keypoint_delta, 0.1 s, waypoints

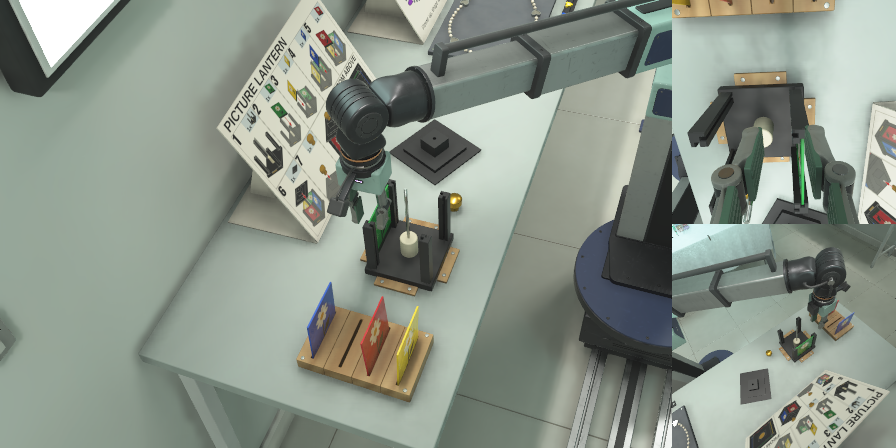R -55 1000 860, 0 100 0, -92 0 39, 30. Camera 1186, -8 76 64, 99 11 0

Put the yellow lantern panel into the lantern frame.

R509506410500500499500500499
